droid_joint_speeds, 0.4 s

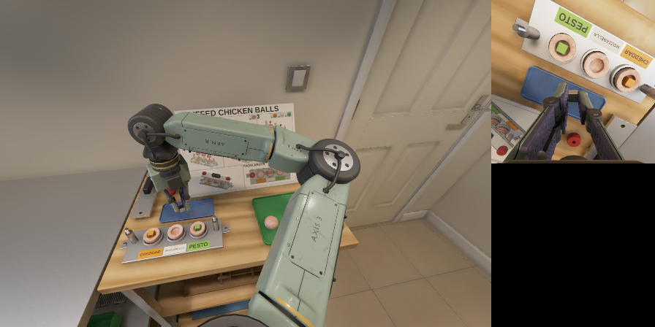R joints 45 104 -70 119 -68 99 52, 600 115 78, 1 0 -100, -43 90 0, 14. Torso joints 591. Base. Camera 242 -15 475, 79 -13 -60, -17 -99 0

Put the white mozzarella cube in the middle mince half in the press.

[-0.02, 0.00, 0.08, 0.23, 0.09, -0.03, -1.26, 0.90, 0.000, 0.000, 0.000, 0.000]
